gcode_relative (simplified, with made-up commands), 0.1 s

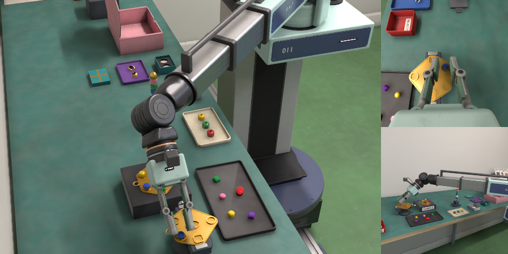R 711 -561 87, 77 3 -64, 4 -100 0, 22. Camera 1377 -742 858, -76 23 -61, 29 96 0

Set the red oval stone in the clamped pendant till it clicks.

G91 G1 X-9.6 Y13.8 Z2.8 A0.0 B0.0 C3.7 S36.6
